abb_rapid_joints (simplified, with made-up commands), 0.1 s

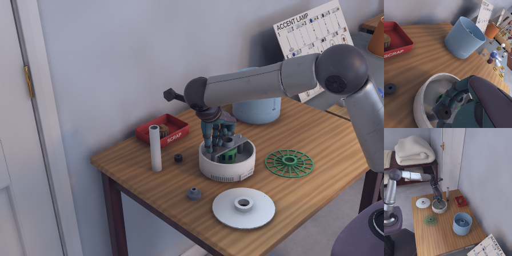R joints -44 32 -28 85 -22 69 101, 555 114 96, 0 4 -100, 30 -95 -3, 28, tips 15 25 124, 23 68 125, 6 67 125, -10 41 65, -21 38 58. Torso joints 488. Base. Camera -273 967 867, 63 -59 -52, -69 -72 -2
MoveAbsJ [-44.4,31.6,-27.8,84.6,-22.3,69.2,101.1], v10, fine, tool0;
g_MoveTo 28.0;
Set_thumb [14.8,24.7,124.2];
Set_index [23.4,68.5,125.0];
Set_middle [6.3,67.1,124.6];
Set_ring [-9.9,40.5,64.7];
Set_little [-21.3,38.1,58.2];
Set_torso [487.8];
Set_base [0.0,0.0,0.0];

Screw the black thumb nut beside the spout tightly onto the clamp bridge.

MoveAbsJ [-40.9,20.3,-23.0,99.7,-30.7,42.6,75.5], v800, fine, tool0;
g_MoveTo 28.5;
Set_thumb [15.0,24.4,124.3];
Set_middle [6.3,69.1,125.6];
Set_ring [-9.9,40.6,65.4];
Set_little [-21.1,39.1,58.9];
